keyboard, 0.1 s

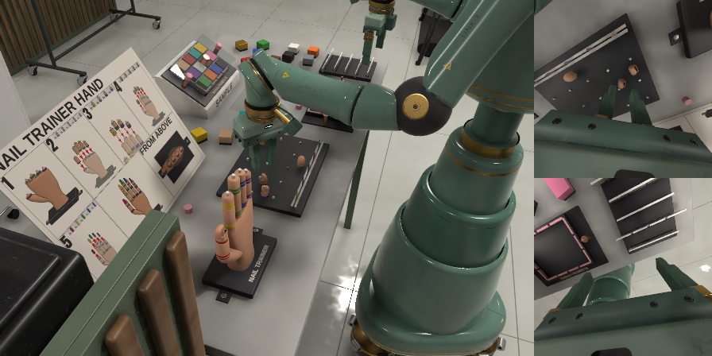R 311 586 1208, 0 100 0, 49 0 87, 110. L -3 614 741, 1 100 0, -86 1 -51, 25. Base. Camera 693, 1 67 75, 100 -1 0

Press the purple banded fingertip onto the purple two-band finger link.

L> f1
